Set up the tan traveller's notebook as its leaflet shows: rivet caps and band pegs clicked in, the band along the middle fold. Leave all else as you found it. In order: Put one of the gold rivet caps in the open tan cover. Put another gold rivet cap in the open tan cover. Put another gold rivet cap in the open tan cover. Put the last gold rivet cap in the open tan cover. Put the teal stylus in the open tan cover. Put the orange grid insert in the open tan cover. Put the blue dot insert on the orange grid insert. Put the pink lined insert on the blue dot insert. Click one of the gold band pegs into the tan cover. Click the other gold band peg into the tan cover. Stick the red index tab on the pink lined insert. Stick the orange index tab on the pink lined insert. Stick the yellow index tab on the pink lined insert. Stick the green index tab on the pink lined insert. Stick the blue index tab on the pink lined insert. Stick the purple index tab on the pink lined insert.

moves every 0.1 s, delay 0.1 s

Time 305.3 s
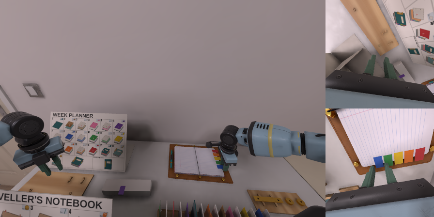C529 R581644353511599499508500600028e621558300 L399606324500600500578500562024e376543250

R485498491499500506500
R485500491497500511500
R490502494498500509500
R497502498
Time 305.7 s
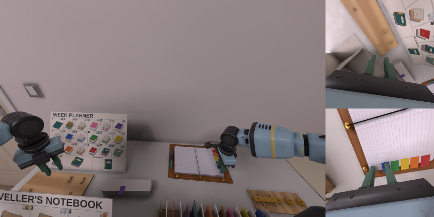C529 R576644350501600497508503600028e622559299 L399606324500600500578500562024e376543250

R500504500
R500505500
R500504500
R500504500499500500500
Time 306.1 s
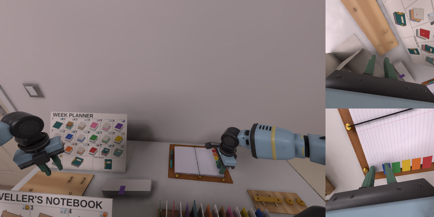C529 R575645350500600497508503600027e622559299 L399606324500600500578500562024e376543250

hold
hold
R500493499
R500485499
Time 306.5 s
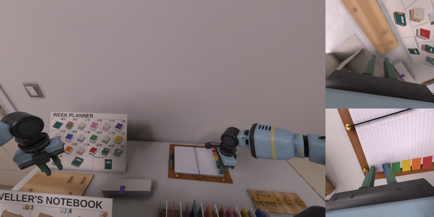C529 R575645350500600497508503600028e622559299 L399606324500600500578500562024e376543250

R500487500
hold
hold
hold
R478496495499509499500e491497509
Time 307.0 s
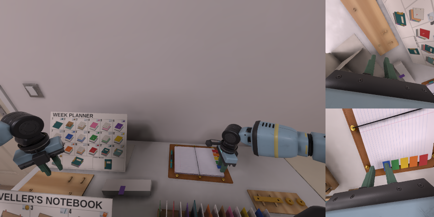C529 R575641349500600496508504600028e623558298 L399606324500600500578500562024e376543250

R457492490498517499500e482497518
R449490488497520498500
R450491487497520498500
R450490489498520499500
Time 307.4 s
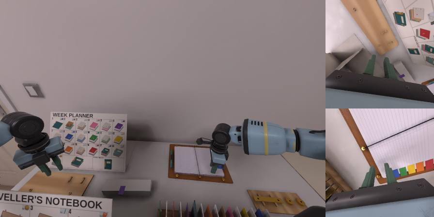C529 R558637345501600493532506595028e614557306 L399606323500600500578500562024e376543250

R450491488497520499500
R451491488497520498500e468499520
R450492488497521498500e465498519
R450492487497523498500e464499517
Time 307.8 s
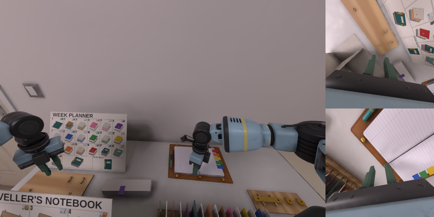C529 R538634341500600491556508582028e604558313 L399606324500600500578500562024e376543250

R450493486497525497500e462501516
R450494486497526497500e460502515
R450495487497525497500e459503512
R450497487497520497500e457503509
